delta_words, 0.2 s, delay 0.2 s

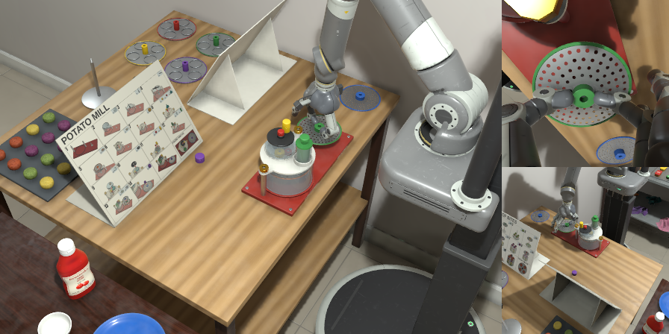R 213 1308 1432, -2 100 5, -46 -5 89, 25, tips 0 -27 157, 30 95 176, 0 21 161, -30 95 176. Camera 1373, 0 72 69, 100 0 0

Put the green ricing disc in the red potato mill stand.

R down 20 close 15t500504499i500500500m500493497r500500500
